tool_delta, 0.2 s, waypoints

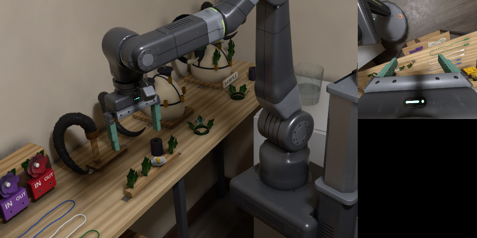R -148 600 981, 0 100 0, -77 0 -64, 110. Base. Camera 1796, -4 50 87, 100 8 0

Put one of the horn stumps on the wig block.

R485468506500500498460
